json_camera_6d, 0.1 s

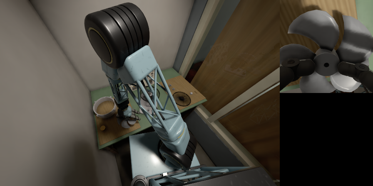R -121 228 862, 2 62 79, 99 -10 5, 36, tips 0 -30 158, 30 116 165, 0 29 160, -30 113 166. Base. Camera 1700, 0 -62 -78
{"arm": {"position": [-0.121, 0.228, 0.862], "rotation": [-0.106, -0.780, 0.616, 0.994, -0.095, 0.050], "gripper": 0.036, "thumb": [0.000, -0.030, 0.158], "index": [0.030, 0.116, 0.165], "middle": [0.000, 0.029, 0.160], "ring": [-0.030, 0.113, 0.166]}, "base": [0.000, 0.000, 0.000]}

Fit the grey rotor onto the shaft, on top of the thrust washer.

{"arm": {"position": [-0.099, 0.177, 0.834], "rotation": [-0.149, -0.773, 0.617, 0.989, -0.131, 0.074], "gripper": 0.021, "thumb": [0.000, -0.024, 0.156], "index": [0.030, 0.114, 0.165], "middle": [0.000, 0.019, 0.157], "ring": [-0.030, 0.110, 0.168]}, "base": [0.000, 0.000, 0.000]}
